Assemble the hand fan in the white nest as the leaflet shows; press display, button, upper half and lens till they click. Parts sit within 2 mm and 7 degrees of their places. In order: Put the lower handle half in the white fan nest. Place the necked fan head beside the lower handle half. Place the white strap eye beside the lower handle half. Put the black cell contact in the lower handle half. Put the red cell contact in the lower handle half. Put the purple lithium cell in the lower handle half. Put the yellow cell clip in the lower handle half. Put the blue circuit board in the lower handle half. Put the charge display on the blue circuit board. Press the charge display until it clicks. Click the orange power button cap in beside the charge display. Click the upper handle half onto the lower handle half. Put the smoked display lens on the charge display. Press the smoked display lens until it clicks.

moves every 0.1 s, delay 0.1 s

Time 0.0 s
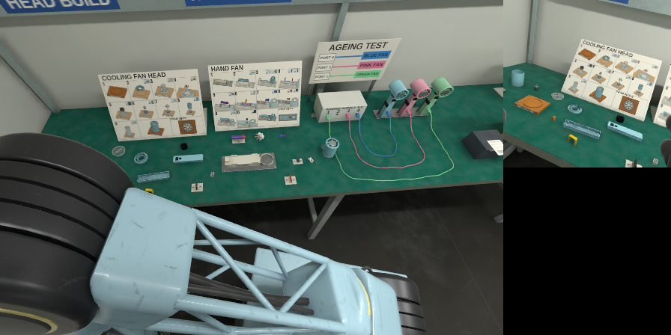C556 R419662309462507592591482538152t500408676i530590678m500590678r470590678e462545266

hold
Ri500503499r500503499
Ri500513494r500513494
Ri500520490r500520490
Ri500527483r500527483
Ri500521485r500521485
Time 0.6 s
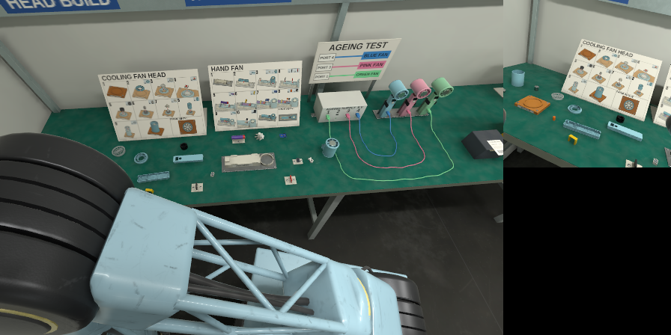C556 R419662309462507592591482538152t500408676i530606671m500590678r470606671e462545266

Ri500513490r500513490
Ri500507494r500507494
hold
Ri500501499r500501499
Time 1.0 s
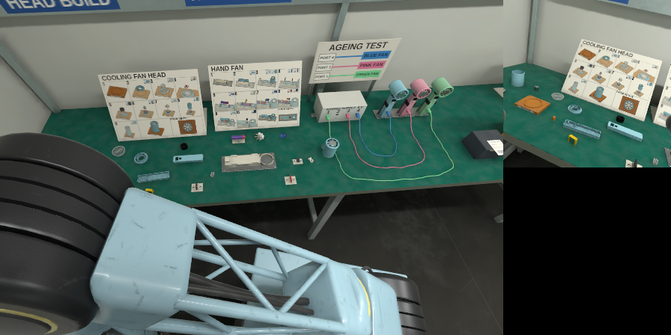C556 R419662309462507592591482538152t500407676i530624658m500590678r470624658e462545266

R498501501t500504500m500497500
R495504502t500507500m500493500
R495505502t500510500m500490500
Rt500510499m500490499
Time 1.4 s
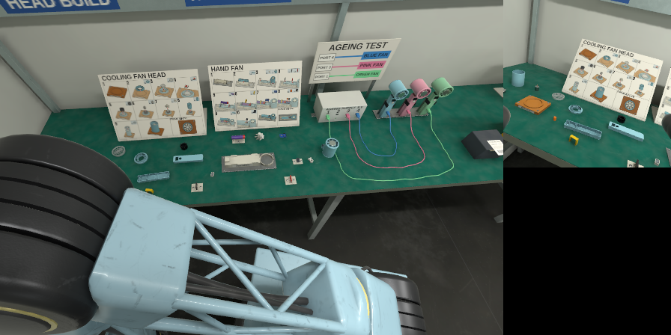C556 R418663309462507592591482538148t500413676i530625657m500584679r470625657e461545266

Rt500509499m500490499
Rt500508500m500490500
Rt500507500m500490500
Rt500506500m500490500
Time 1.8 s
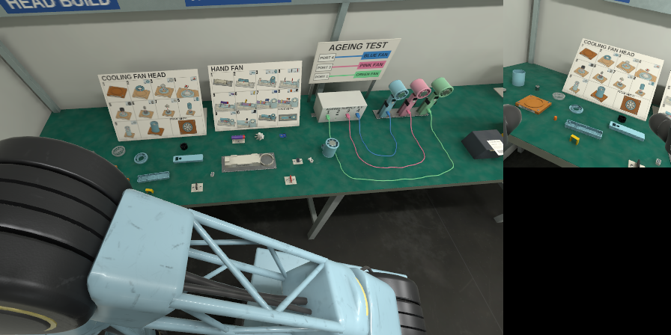C556 R417664309462507592591482538124t500424676i530625657m500571678r470625657e460546266

Rt500507500m500489500
Rt500507500m500489500
Rt500508499m500489500
Rt500509499m500489500
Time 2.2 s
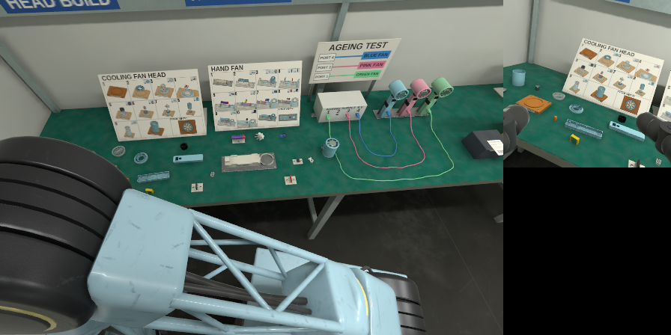C556 R417664309462507592591482538103t500432676i530625657m500557678r470625657e460546266

R499500501t500509500m500489498
R498501501500500499500t500509500m500489492
R497502502500500498500t500509500m500489487
R497504502499499497500t500509500m500490485
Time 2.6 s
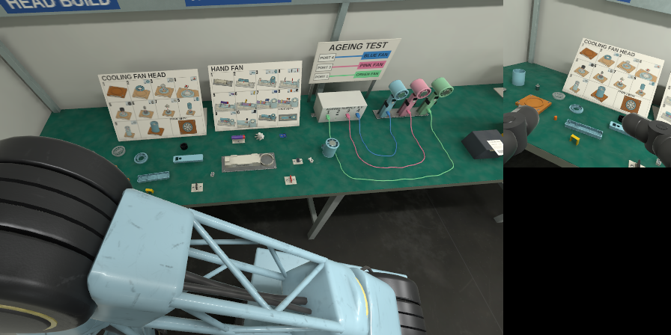C556 R417664310462507592590481538077t500442676i530625657m500542673r470625657e460546267

R495505503499499496500t500509499m500490490
R494505504499499495500t500510494m500496496
R492506505499499494500t500511489m500497499
R491507506499498493500t500511485m500496500
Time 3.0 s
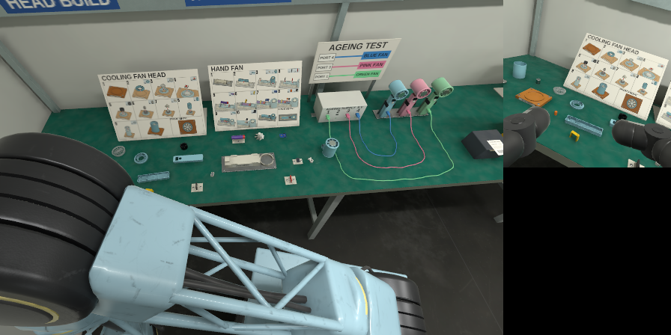C556 R415666311462510592589476539055t500454673i530625657m500532661r470625657e460546268

R490508507499498492500t500510487
R488509507499497491500t500509492e501499502
R487509507499497491500t500501503i500499501m500495498r500499501e501499502
R486510507498496490500t500504503i500494505m500486494r500494505e501499503
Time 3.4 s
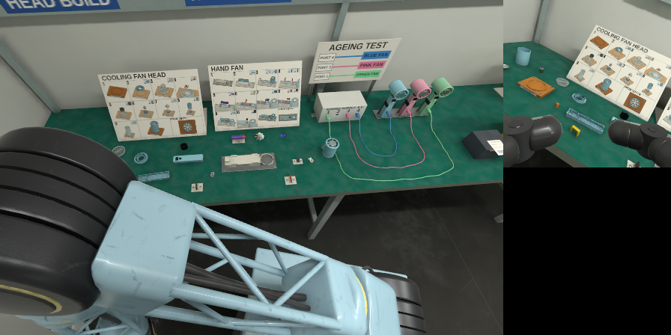C556 R410670314461516591584467542038t500467657i530625657m500528660r470625657e460547269

R485511509498496489500t500497499i500500499m500501500r500500499
R484511510499495488500t500501497i500502498r500502498
R483511509499495488500t500503498m500507503
R482511509499494487500t500503499m500503501
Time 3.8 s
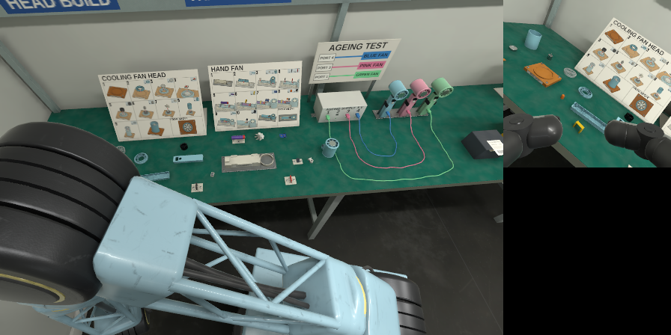C556 R403675318459524588574453548037t500467658i530625657m500527660r470625657e460547272

R481511510499493487500
R481511511499492486500t500501500
R480510511499491486500
R479510511499490485500
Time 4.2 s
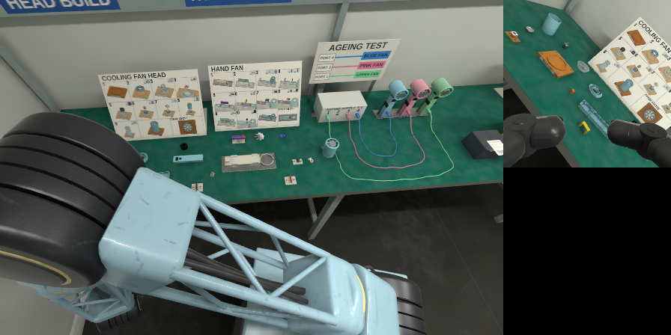C556 R396680321456532584561442554036t500469658i530625656m500528660r470625656e461548274

R479510512500490485500
R478510513501489484500
R478509513501488484500
R479508513501487484500
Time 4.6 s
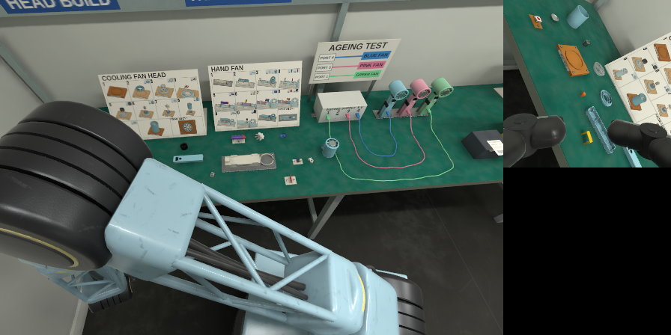C556 R387684326453541578539430560036t500469658i530625656m500528660r470625656e461548278

R479507513502486484500
R479507513502484484500
R479506514503484484500
R481504515503483484500
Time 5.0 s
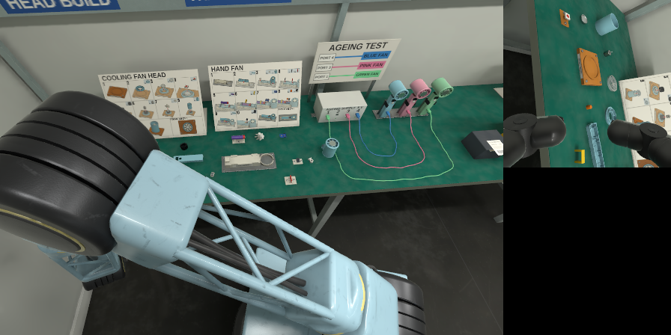C556 R378688332449550570510423563036t500469658i530625656m500528660r470625656e462548281

R481504515504482483500e504499510
R482503516505482484500e505500512
R484503516505481484500e504501513
R485502516505480484500e505499512
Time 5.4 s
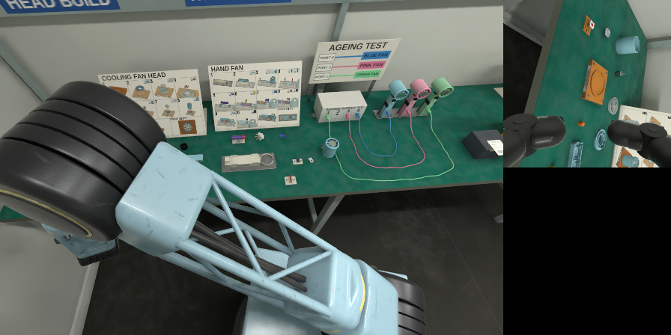C556 R370690337446558561477420556036t500469658i530625656m500528660r470625656e463548284

R486499517506480484500e505499512
R489500517506479485500e505500513
R490499517506479485500e505500513
R492498517507478485500e504500513
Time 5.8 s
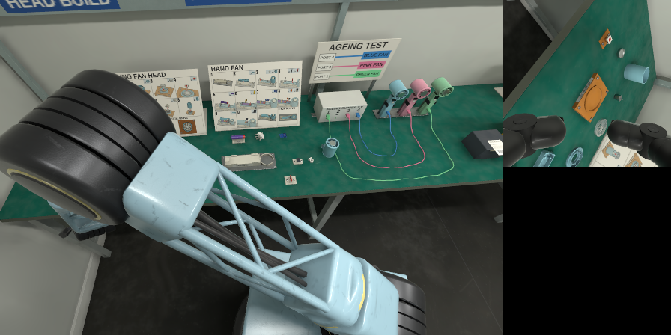C556 R364690344444566550445425537036t500469658i530625656m500528660r470625656e464548288

R493498517507478486500e504500513
R495498517507477486500e505501513
R497498518507477486500e505502514
R499499517507477486500e505502515
